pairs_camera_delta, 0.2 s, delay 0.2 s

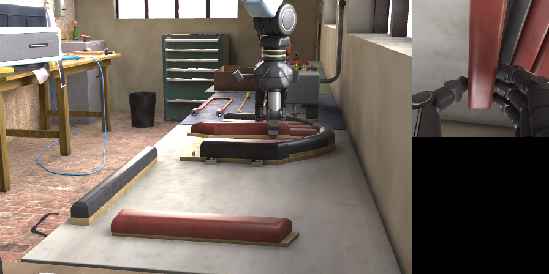R 173 -25 1406, 1 97 25, 3 -25 97, 39, tips 0 -31 174, 30 32 177, 0 31 177, -30 31 177. Camera 394, 0 -98 -22

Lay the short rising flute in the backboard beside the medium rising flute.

position x=-18 y=-22 z=+52 rotation rx=-0.1 ry=-17.9 rz=-3.5 grip=-15 thumb thumb_x=+0 thumb_y=+25 thumb_z=-9 index index_x=+0 index_y=-16 index_z=-4 middle middle_x=+0 middle_y=-15 middle_z=-4 ring ring_x=+0 ring_y=-15 ring_z=-4
